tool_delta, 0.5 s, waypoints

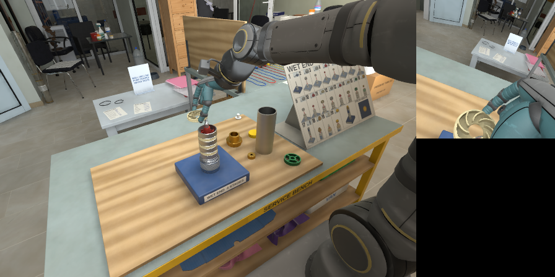R -44 253 496, -40 90 -14, -33 0 94, 30, tips 13 10 104, 12 68 105, 5 38 52. Base. Camera 1273, -4 56 83, 100 7 0

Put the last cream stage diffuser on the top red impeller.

R476505490500499500485t500512499i501490499m500500500 B500500500
